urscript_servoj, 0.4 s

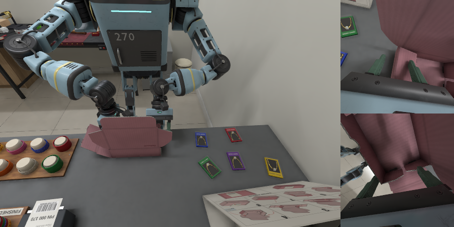R joints 93 25 -101 92 72 -73 -8, 483 -102 827, 7 -1 -100, 98 -19 7, 104. L joints 69 29 -79 104 18 -76 75, 529 100 838, 62 -3 -78, -4 -100 0, 63. Torso joints 471. Base. Camera 941 86 1374, -71 9 -69, 10 99 3
servoj([1.6262, 0.4351, -1.7561, 1.5999, 1.2486, -1.2766, -0.1403]) # right
rq_move(14) # right
servoj([1.2058, 0.5088, -1.3868, 1.8088, 0.3201, -1.3290, 1.3043]) # left
rq_move(110) # left
set_torso([0.471])
set_base([0.000, 0.000, 0.0000])

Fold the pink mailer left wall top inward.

servoj([1.6193, 0.4304, -1.7536, 1.5766, 1.2754, -1.2778, -0.1645]) # right
rq_move(17) # right
servoj([1.1843, 0.4865, -1.4225, 1.7387, 0.2812, -1.2723, 1.3258]) # left
rq_move(149) # left
set_torso([0.470])
